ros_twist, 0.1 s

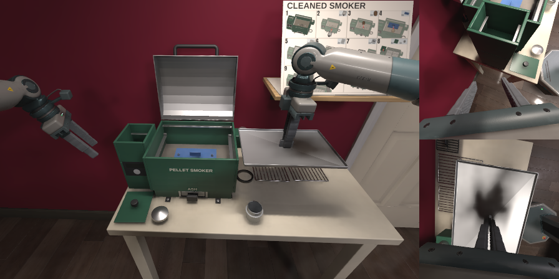R 551 -425 242, -1 0 -100, -94 34 1, 6. L 813 205 180, 7 -42 -91, -98 -17 0, 70. Base. Head -18 34. Camera 140 -29 605, 79 -25 -56, -31 -95 0

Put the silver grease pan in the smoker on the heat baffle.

right_twist: {linear: {x: 0.139, y: 0.191, z: 0.014}, angular: {x: 0.00, y: 0.00, z: 0.00}}
right_gripper: {position: 0.000}
left_twist: {linear: {x: 0.000, y: 0.000, z: 0.000}, angular: {x: 0.00, y: 0.00, z: 0.00}}
left_gripper: {position: 0.070}
cmd_vel: {linear: {x: 0.000, y: 0.000}, angular: {z: 0.00}}
head: {pan: 0.00, tilt: 0.00}
